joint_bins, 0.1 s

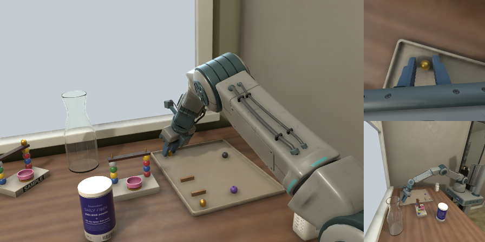R joints -11 63 -22 62 52 37 125, 829 45 23, 47 20 -86, 40 -92 1, 28. Torso joints 487. Base. Camera -185 346 541, 88 -30 -36, -33 -94 -2

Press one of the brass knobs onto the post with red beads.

128 128 128 128 128 128 129 64 128 128 128 128
